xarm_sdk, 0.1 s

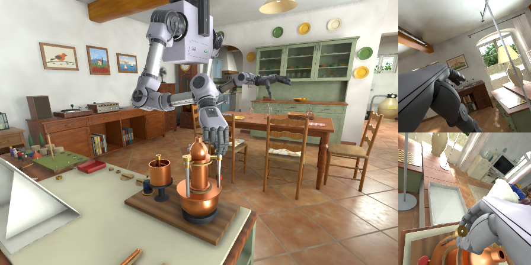R 401 -419 261, 1 2 -100, 74 -67 -1, 19, tips 15 29 125, 22 64 126, 5 61 124, -12 42 57, -28 39 52. L 456 249 426, 66 -26 -71, -75 -13 -65, 96, tips 15 12 123, 26 -105 124, 5 -106 125, -16 -106 122, -40 -102 103. Base. Camera 659 -949 467, -51 82 -25, 85 53 -1
right.set_servo_cartesian([401.3, -418.6, 261.0, -179.6, -0.9, 48.1])
right.set_gripper_position(166)
right.move_thumb(14.7, 28.7, 124.5)
right.move_index(21.9, 63.7, 125.8)
right.move_middle(5.0, 61.2, 124.4)
right.move_ring(-11.7, 41.9, 56.6)
right.move_little(-27.5, 39.2, 51.8)
left.set_servo_cartesian([456.4, 249.2, 426.2, -137.4, -16.3, -94.6])
left.set_gripper_position(850)
left.move_thumb(15.0, 12.0, 123.1)
left.move_index(25.9, -105.4, 124.4)
left.move_middle(5.0, -106.2, 125.3)
left.move_ring(-16.1, -106.3, 121.7)
left.move_little(-39.7, -102.0, 103.2)
base.move(0.0, 0.0, 0.0)

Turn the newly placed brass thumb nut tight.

right.set_servo_cartesian([402.6, -419.0, 262.0, -179.6, -0.4, 17.1])
right.set_gripper_position(51)
right.move_thumb(14.7, 29.7, 124.5)
right.move_index(21.9, 64.7, 125.8)
right.move_middle(5.0, 62.2, 124.4)
right.move_ring(-11.7, 40.9, 57.6)
right.move_little(-27.5, 38.2, 52.8)
left.set_servo_cartesian([456.6, 248.6, 426.2, -137.4, -16.4, -94.7])
base.move(0.0, 0.1, 0.0)
